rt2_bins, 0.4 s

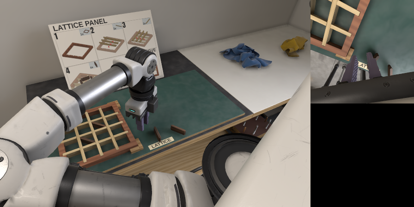R 566 -98 76, 0 0 -100, 33 -95 0, 22. Camera 233 204 567, 51 -55 -67, -72 -69 2

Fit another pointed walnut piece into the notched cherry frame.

0 86 70 120 128 127 117 205
